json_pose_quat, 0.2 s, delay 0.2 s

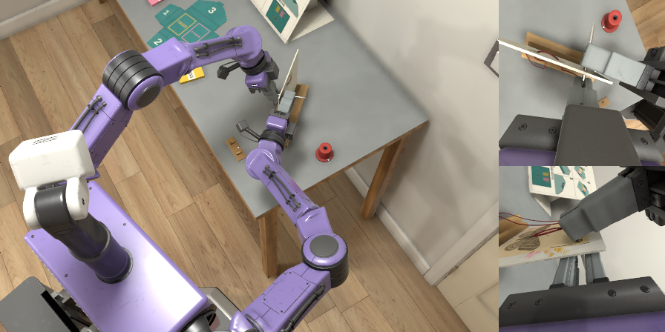R 658 131 1000, 91 42 -1, 1 0 100, 16. L 637 171 1001, 20 -28 -94, -81 -58 0, 4. Base. Camera 69 -381 2162, 29 34 -89, 71 -71 -4
{"right": {"position": [0.658, 0.131, 1.000], "rotation": [0.377, 0.382, 0.597, 0.596], "gripper": 0.016}, "left": {"position": [0.637, 0.171, 1.001], "rotation": [0.081, 0.876, -0.450, 0.154], "gripper": 0.004}, "base": [0.000, 0.000, 0.000]}

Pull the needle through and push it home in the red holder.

{"right": {"gripper": 0.000}, "left": {"rotation": [0.081, 0.876, -0.450, 0.156], "gripper": 0.000}}
